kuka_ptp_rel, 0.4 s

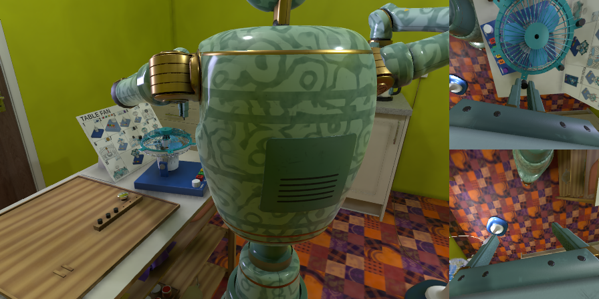R joints 50 117 -25 137 -96 111 -151, 235 -400 402, 0 0 -100, 57 82 0, 110. L joints 74 32 -59 86 124 -138 46, 525 207 266, -1 0 -100, 80 61 -1, 14. Torso joints 398. Base. Camera -606 246 573, 91 -17 -38, -18 -98 0

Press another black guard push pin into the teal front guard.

R: PTP_REL {A1 -0.05, A2 -0.01, A3 0.07, A4 -0.06, A5 0.01, A6 0.05, A7 -0.05}
L: PTP_REL {A1 -4.38, A2 -4.33, A3 2.38, A4 -5.14, A5 -8.88, A6 3.46, A7 -5.65}
L: GRIP(0.0)
